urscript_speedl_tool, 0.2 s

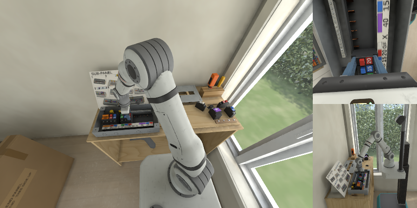R -196 616 429, 1 100 0, 9 0 -100, 45. Base. Head -5 49. Camera 695, 0 75 66, 100 0 0

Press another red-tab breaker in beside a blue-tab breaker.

speedl(in_tool([0.001, -0.002, 0.020, 0.00, 0.00, 0.00]), a=5)
rq_move(178)
set_base([0.000, 0.000, 0.00])
set_head([0.00, 0.00])
